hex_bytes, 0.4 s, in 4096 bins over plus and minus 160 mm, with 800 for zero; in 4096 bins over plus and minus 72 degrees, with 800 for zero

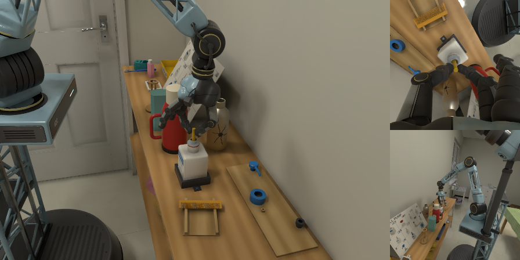R 21 523 834, -8 100 3, -91 -8 41, 5, tips 0 -14 176, 30 94 176, 0 14 178, -30 94 176. Base. Camera 714, 2 53 85, 100 -4 0

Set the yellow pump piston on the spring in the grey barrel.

7FE7FB871800800800FFF800800800800800800800800800800800800800800800
